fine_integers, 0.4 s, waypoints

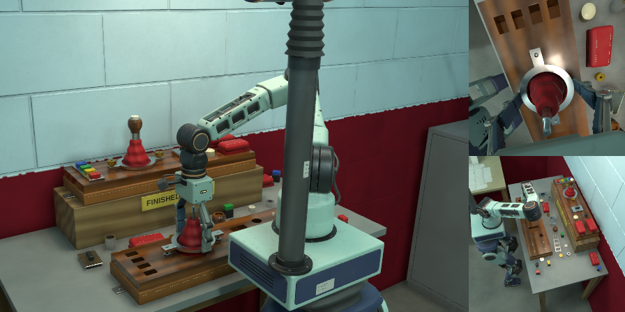R 321 124 86, 0 0 -100, 100 2 0, 117. Base. Camera -784 778 751, 77 -55 -32, -57 -82 3
32053,12435,8581,22019,22403,30,11687,0,0,0

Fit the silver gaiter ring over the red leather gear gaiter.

32081,12439,7666,22012,22399,49,10808,-5,-10,0
